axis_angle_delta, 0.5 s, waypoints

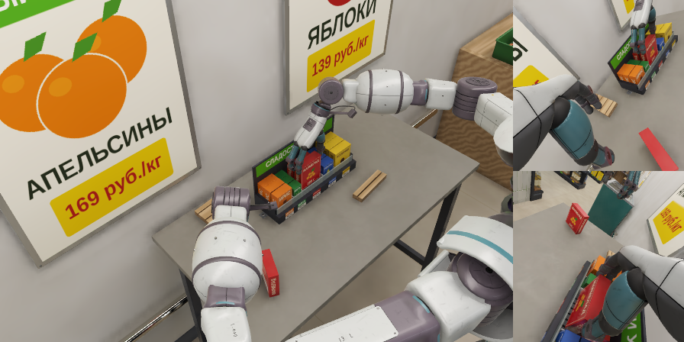R 739 -76 158, 2 -1 -100, 0 100 -1, 92, tips 21 3 153, 33 115 155, 9 116 154. L 621 328 260, 0 -1 -100, -88 48 0, 82, tips 22 -6 153, 34 -109 155, 9 -110 154. Base. Camera -105 829 1338, 55 -44 -70, -66 -75 -5

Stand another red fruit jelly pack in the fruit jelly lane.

right position: 2.4 -0.3 -3.0; rotation: 0.27 -0.96 0.01 5.0; gripper: 7.8; thumb: 0.1 2.1 0.0; index: -0.1 -1.0 0.1; middle: 0.0 -1.0 -0.1
left position: 0.0 -0.1 0.1; gripper: 8.3; thumb: 0.0 0.0 0.0; index: 0.0 0.0 0.0; middle: 0.0 0.0 0.0
base: 0.0 0.0 0.0
